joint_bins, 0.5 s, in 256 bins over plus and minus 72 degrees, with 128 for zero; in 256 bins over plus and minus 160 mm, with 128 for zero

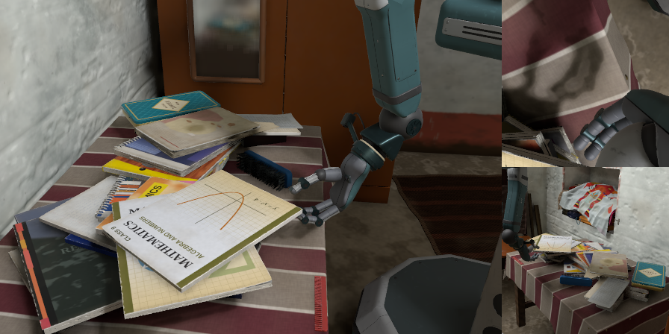R joints -75 77 121 -65 -170, 202 435 654, 36 92 -12, -16 -6 -99, 28, tips 15 25 124, 21 68 125, 4 69 125. Torso joints 618. Camera -323 965 1122, 69 -55 -47, -62 -78 0

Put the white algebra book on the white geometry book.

131 120 130 145 128 55 128 131 128 128 126 128 128 126 128 128
